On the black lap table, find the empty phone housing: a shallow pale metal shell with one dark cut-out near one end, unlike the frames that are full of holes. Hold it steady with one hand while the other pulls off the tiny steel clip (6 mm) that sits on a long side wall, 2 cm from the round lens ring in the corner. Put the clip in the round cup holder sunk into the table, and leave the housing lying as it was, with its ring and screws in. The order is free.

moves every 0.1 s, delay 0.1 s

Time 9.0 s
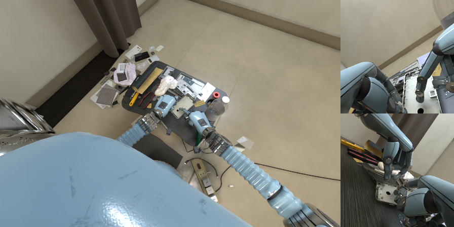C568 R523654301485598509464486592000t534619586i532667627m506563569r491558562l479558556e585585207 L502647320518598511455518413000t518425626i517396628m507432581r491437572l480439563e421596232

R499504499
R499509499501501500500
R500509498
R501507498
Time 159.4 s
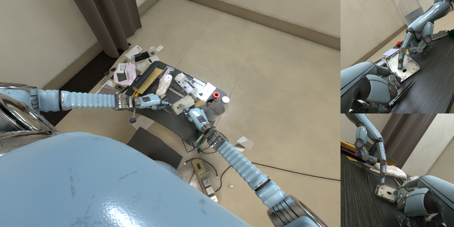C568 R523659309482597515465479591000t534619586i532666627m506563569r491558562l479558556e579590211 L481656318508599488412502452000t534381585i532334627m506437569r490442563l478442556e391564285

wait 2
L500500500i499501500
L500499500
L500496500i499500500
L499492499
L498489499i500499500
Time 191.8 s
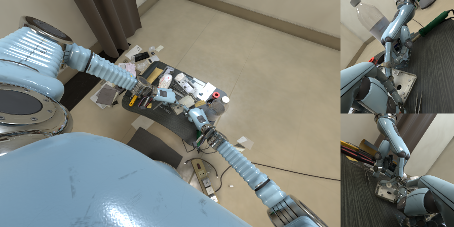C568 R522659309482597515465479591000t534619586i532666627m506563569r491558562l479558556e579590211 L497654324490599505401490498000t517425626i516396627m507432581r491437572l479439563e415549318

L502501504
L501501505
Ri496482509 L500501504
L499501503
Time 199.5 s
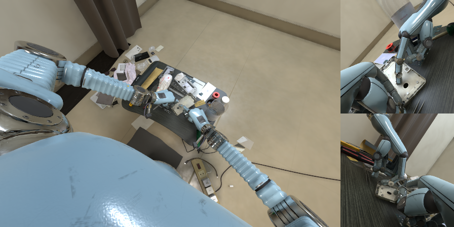C568 R522659309481597515464479591000t534619586i532667627m506563569r491558562l479558556e579589211 L497654323494600497408493462000t517425626i516395628m507431581r491437572l479439563e407557309

L501502496
L501502497i500504499
hold
hold
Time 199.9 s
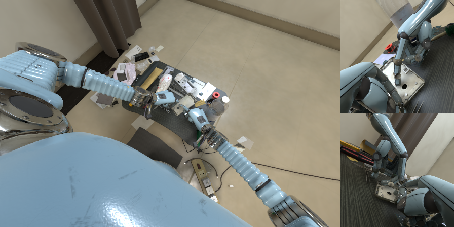C568 R522659309481597515464479591000t534619586i532666627m506563569r491558562l479558556e579589211 L497654322494600497408493462000t517425626i516395627m507431581r491437572l479439563e407558309

Ri496485508
hold
Li500505499
L500501498
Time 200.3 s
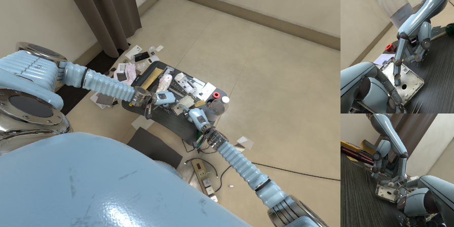C568 R522659309481597515464479591000t534619586i532667627m506563569r491558562l479558556e579589211 L497654322494600497408493462000t517425626i516395627m507431581r491437572l479439563e408558309

L500501497i500505500
L500501498
Li501506499
L499500500
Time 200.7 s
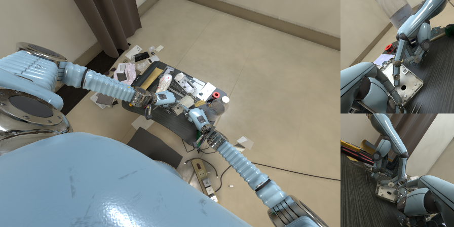C568 R522659309481597515464479591000t534619586i532667627m506563569r491558562l479558556e579589211 L497654322494600497408493462000t517425626i516395628m507431581r491437572l479439563e408558309

Li501506499
L498499499
Li500506499
L498500499i500507499
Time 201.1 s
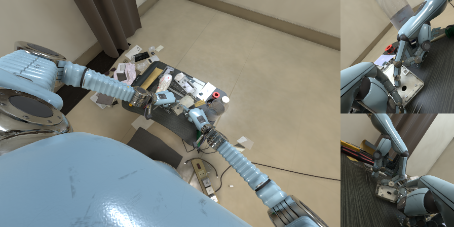C568 R522659309481597515464479591000t534619586i532667627m506563569r491558562l479558556e579589211 L497653322494600497408493462000t517425626i517396628m507431581r491437572l479439563e407558309

hold
hold
hold
Li501506499
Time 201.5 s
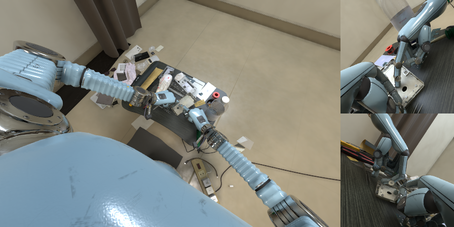C568 R522659309481597515464479591000t534619586i532667627m506563569r491558562l479558556e579589211 L497653321494600497408493462000t517425626i516397627m507431581r491437572l479439563e407557309

hold
Ri495484508
hold
hold
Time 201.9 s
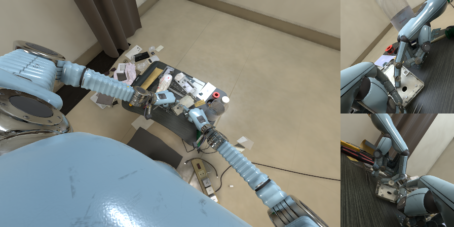C568 R522659309481597515464479591000t534619586i532667627m506563569r491558562l479558556e579589211 L497653321494600497408493462000t517425626i517397627m507431581r491437572l479439563e407557309

hold
hold
Li500504500
hold
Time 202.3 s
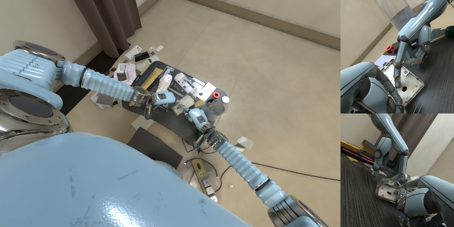C568 R522659309481597515464479591000t534619586i532667627m506563569r491558562l479558556e579589211 L497653321494600497408493462000t517425626i517398627m507431581r491437572l479439563e407557309

hold
L498503500
Li500504500
L497503499
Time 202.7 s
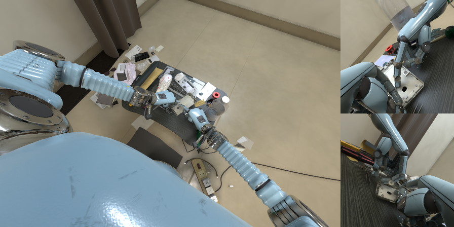C568 R522659309481597515464479591000t534619586i532667627m506563569r491558562l479558556e579589211 L497653321494600497408493462000t517425626i517397627m507431581r491437572l479439563e407557309

Ri496484508 Lm499500501
Li500504500
hold
hold
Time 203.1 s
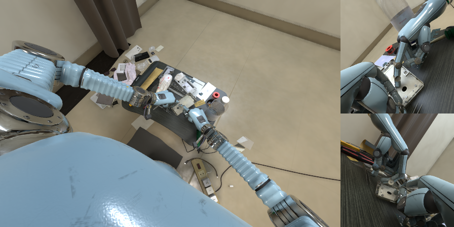C568 R522659309481597515464479591000t534619586i532667627m506563569r491558562l479558556e579589211 L497653321494600497408493462000t517426626i517397627m506432581r491437572l479439563e407557309

L498502500i500503500
L498500500
L498499500
L500498500m499499500
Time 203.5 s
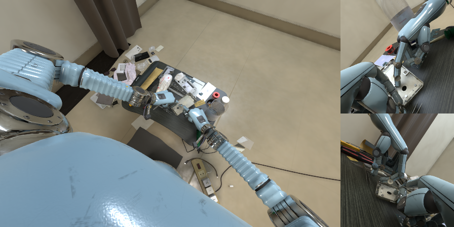C568 R522659309481597515464479591000t534619586i532667627m506563569r491558562l479558556e579589211 L496652321493600497408493462000t517426626i517398627m506432581r491437572l479439563e406556309

L501498501i500501500
L502499501i501499500
L501500501i501499500m499499501
hold
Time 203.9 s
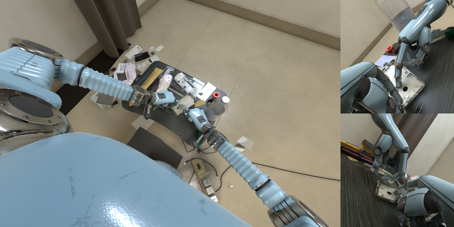C568 R522659309481597515464479591000t534619586i532667627m506563569r491558562l479558556e579589211 L497652321493600497408493462000t517426626i518397627m505431581r491437572l479439563e406556310

Li501500500
hold
Li500501500
hold
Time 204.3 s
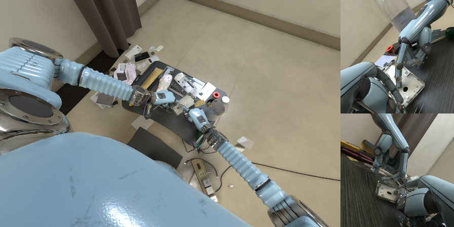C568 R522659309481597515464479591000t534619586i532667627m506563569r491558562l479558556e579589211 L497651321493600497408493462000t517425626i519396628m505431581r491437572l479439563e406556310

Li499500500
Li499500500
L498501500
L495501500
L494501500
L495502500
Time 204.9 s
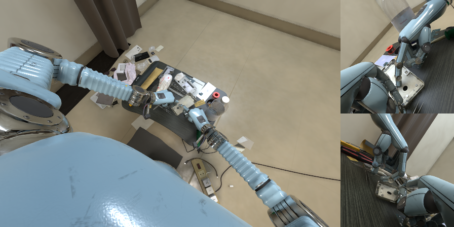C568 R522659309481597515464479591000t534619586i532667627m506563569r491558562l479558556e579589211 L496652321493600497408493462000t517425626i518396628m505431581r491437572l479439563e406555309

L497503500
L499504501i499501500m501500500
hold
L500501500
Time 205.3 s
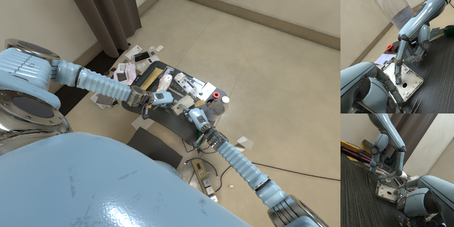C568 R522659309481597515464479591000t534619586i532667627m506563569r491558562l479558556e579589211 L494652321493600497408493462000t517425626i518396628m505431581r491437572l479439563e405556308

hold
Li499501500
hold
Li499501500
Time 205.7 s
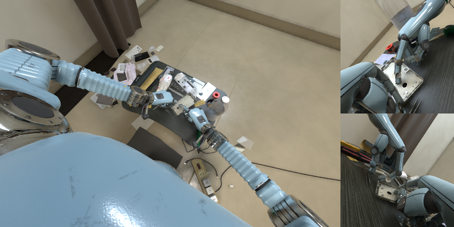C568 R522659309481597515464479591000t534619586i532667627m506563569r491558562l479558556e579589211 L494652321493600497408493462000t517425626i517396628m506431581r491437572l479439563e405556308

Li499501500
hold
L500502500
L501502499
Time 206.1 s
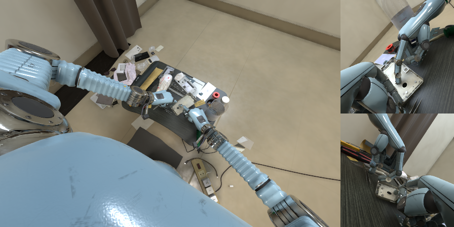C568 R522659309481597515464479591000t534619586i532667627m506563569r491558562l479558556e579589211 L494652321493600497408493462000t517425626i517396627m506431581r491437572l479439563e405556308

hold
L501502499
L501502499
Li499501500
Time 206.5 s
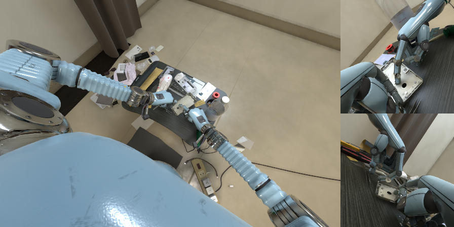C568 R522659309481597515464479591000t534619586i532667627m506563569r491558562l479558556e579589211 L494653321494600497408493462000t517425626i517396627m506431581r491437572l479439563e405556308

L500501499
hold
hold
hold
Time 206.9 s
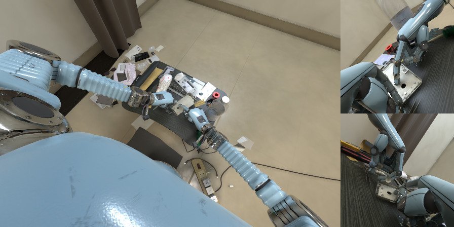C568 R522659309481597515464479591000t534619586i532667627m506563569r491558562l479558556e579589211 L495653320493600497408493462000t517425626i517396627m506431581r491437572l479439563e405556308

hold
Li500502500m499500500
L501502500
L502502501
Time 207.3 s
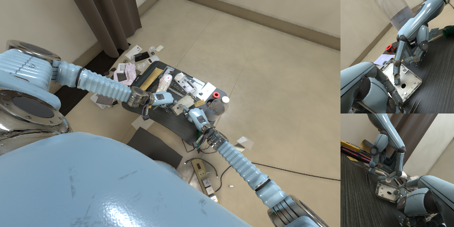C568 R522659309481597515464479591000t534619586i532667627m506563569r491558562l479558556e579589211 L495653321493600497408493462000t517425626i517396627m506431581r491437572l479439563e405556308

L502501501m499499501
L502501501
L502501502m499499501
L502501502
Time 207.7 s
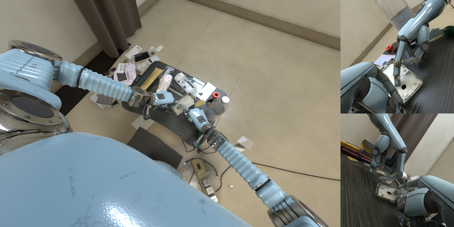C568 R522659309481597515464479591000t534619586i532667627m506563569r491558562l479558556e579589211 L496653321494600497408493462000t517425626i517397627m505431581r491437572l479439563e406556309

Ri496483509 L503501502
L503501502
L503500502
L503498502i501500500e503497504
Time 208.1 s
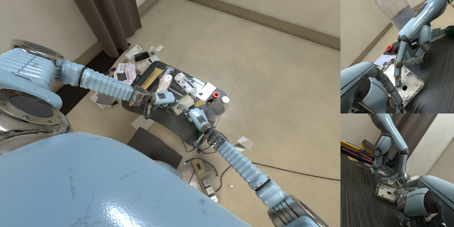C568 R522659309481597515464479591000t534619586i532667627m506563569r491558562l479558556e579589211 L497653322493600497408493462000t517425626i517397628m505431581r491437572l479439563e407556309

Li502500500m499499501e502496504
Ri495483509
Li502500500m499500500
hold
hold
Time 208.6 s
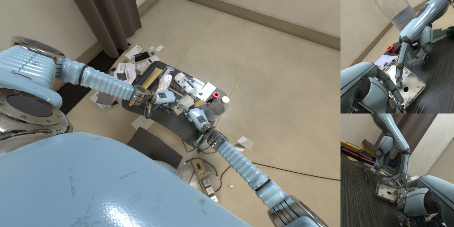C568 R521665311481597515464479591000t534619586i532667627m506563569r491558562l479558556e577595213 L495658324493600497408493462000t517425626i520396628m504431581r491437572l479439563e406561312

L499501502i499500500
L498503503
L498504503
L499505502m501500500
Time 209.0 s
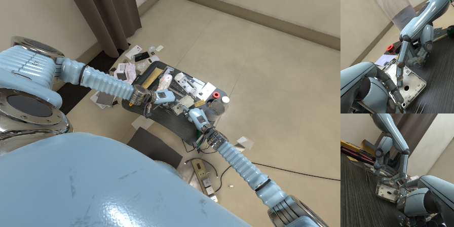C568 R522659309481597515464479591000t534619586i532667627m506563569r491558562l479558556e579589211 L497652323493600497408493462000t517425626i520396628m504431581r491437572l479439563e407555310

L500504501i499500500
Ri496482509 L500503501
L500503501
L501503500
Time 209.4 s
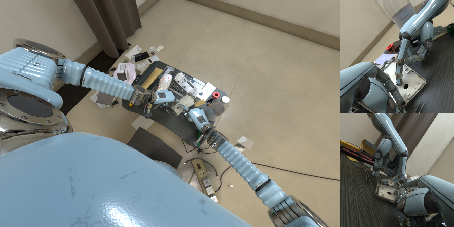C568 R521665311481597515464479591000t534619586i532667627m506563569r491558562l479558556e577595213 L495659325494600497408493462000t517425626i519396628m505431581r491437572l479439563e406562312

L500503500i499500500
Li498500500m501500500
hold
Ri495482508 Li498500501
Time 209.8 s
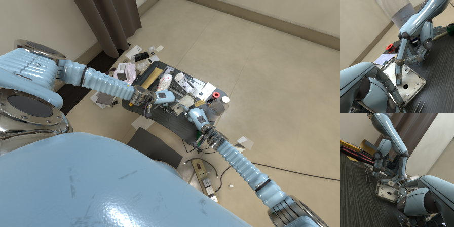C568 R522659309482597515464479591000t534619586i532667627m506563569r491558562l479558556e579589211 L497654323494600497408493462000t517425626i518397627m506431581r491437572l479439563e408557310

Li497500501
hold
hold
Ri496482509
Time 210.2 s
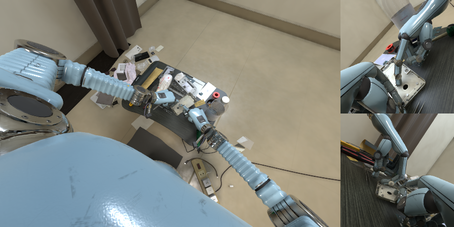C568 R522659309482597515464479591000t534619586i531666627m506563569r491558562l479558556e579589211 L497654323494600497408493462000t517425626i517397627m506432581r491437572l479439563e408557310

L499503502
L499504502
L499505502i498499501m499499501
hold
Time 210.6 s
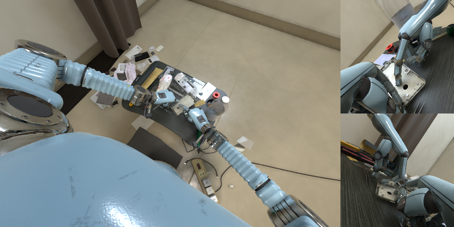C568 R522659309482597515464479591000t534619586i532667627m506563569r491558562l479558556e579589211 L497654323494600496408493462000t517425626i517397627m506432581r491437572l479439563e408557310

hold
L499505502i499499501m499499501
Ri496482510 L499506502
Li499498502m498499501
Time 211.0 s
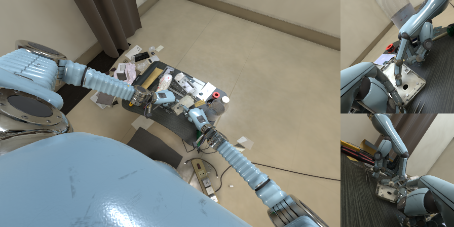C568 R522659309482597515464479591000t534619586i532667627m506563569r491558562l479558556e579589211 L497654323494600497408493462000t517425626i517398626m506432581r491437572l479439563e408557310

hold
hold
Ri496482509 L499506500i498497502m498499501
L499507501i498496502
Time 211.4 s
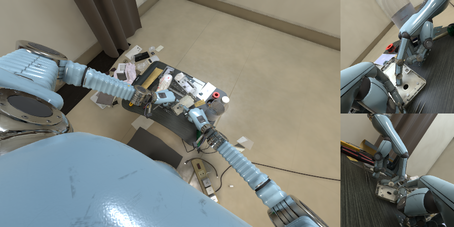C568 R522659309482597515464479591000t534619586i532667627m506563569r491558562l479558556e579589211 L497654324494600497408493462000t517426626i518398627m505432581r491437572l479439563e408557310

hold
L498507500i497496503
Li497495503
Lm498499501
R503514497
R502509497 L498506500i497495503
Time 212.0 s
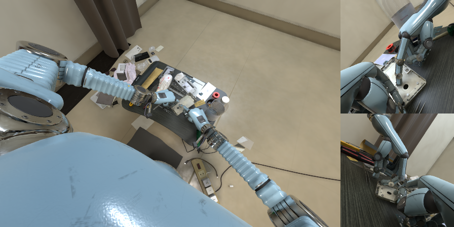C569 R525663310482597515464479591000t534619586i532667627m506563569r491558562l479558556e582594212 L500659324494600497408494462000t516426626i518398627m503433580r491437572l479439563e411562311

R501504498i496482508
R500500498 L499505500i496494503
R500498497i497485507 Lm498498501
R500496496e509492506 L498505501
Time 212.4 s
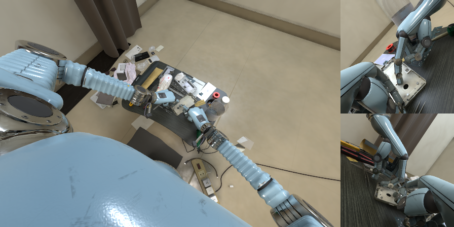C568 R520662310483598513465482592000t534619586i530660631m506563569r491558562l479558556e579594213 L495660325494600496408493462000t516426626i518397627m503433580r491437572l479439563e406563312

R499494496i499489504 L498505501
R499493495i499491503 Lm499498501
R500493494i500497501
R503494491i502513495 Li497498502
